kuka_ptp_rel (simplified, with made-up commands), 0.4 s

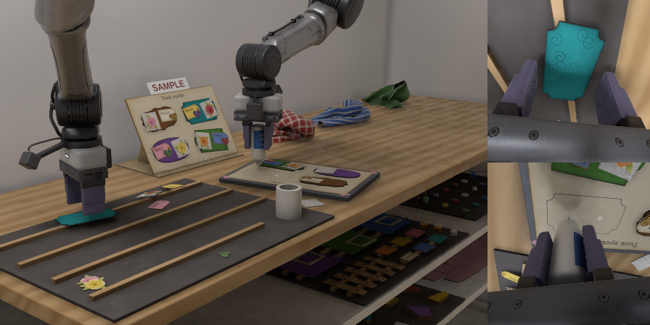R joints 23 20 -95 97 22 -76 -23, 192 -22 81, 0 0 -100, -92 -39 0, 31. L joints 17 55 -77 85 44 -43 -64, 275 394 44, 0 0 -100, 94 -35 0, 64. Torso joints 739. Base. Camera -656 1204 441, 57 -78 -26, -81 -59 0

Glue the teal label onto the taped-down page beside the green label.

R: PTP_REL {A1 0.16, A2 0.18, A3 0.16, A4 0.88, A5 0.13, A6 -0.71, A7 0.08}
R: GRIP(25.1)
L: PTP_REL {A1 -0.14, A2 -2.11, A3 -0.30, A4 -3.83, A5 0.51, A6 1.63, A7 -1.37}
